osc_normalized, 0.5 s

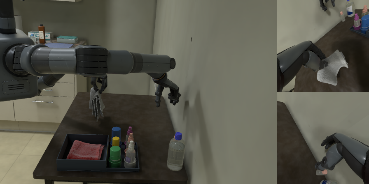R 642 -325 965, 1 1 -100, 100 -1 1, 65, tips 17 6 123, 27 88 125, 6 88 125, -13 41 66. L 465 32 925, 0 -1 -100, -85 52 -1, 0, tips 21 -36 124, 24 -55 125, 6 -51 123, -14 -43 56. Base. Camera -63 -1188 1420, 50 79 -35, 85 -52 6

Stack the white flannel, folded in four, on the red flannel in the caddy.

[0.000, 0.000, 0.000, 0.000, 0.000, 0.000, -0.37, 0.000, 0.000, 0.000, 0.000, 0.000, 0.000, 0.000, 0.000, 0.000, 0.000, 0.000, 0.000, -0.180, -0.254, 0.005, 0.002, 0.003, -0.584, 1.00, 0.000, 0.000, 0.000, 0.000, 0.000, 0.000, 0.000, 0.000, 0.000, 0.000, 0.000, 0.000, 0.000, 0.000, 0.000]
